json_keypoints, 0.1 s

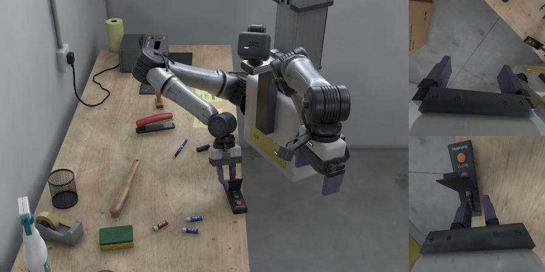R 294 67 53, 12 37 -92, 95 -30 0, 26. L 364 525 405, 0 0 -100, -11 -99 0, 94. Camera 1022 1184 1106, -42 -72 -56, -86 50 0
{"right": {"points": [279.9, 22.6, 164.1, 272.1, 73.9, 53.5, 315.9, 60.1, 53.5]}, "left": {"points": [363.2, 525.2, 525.4, 357.3, 468.6, 405.4, 369.8, 581.9, 405.5]}}

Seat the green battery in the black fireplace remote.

{"right": {"points": [279.4, 24.1, 157.0, 271.9, 75.8, 46.5, 315.7, 61.9, 46.6]}, "left": {"points": [363.3, 525.2, 525.6, 357.5, 468.6, 405.5, 369.9, 581.9, 405.6]}}
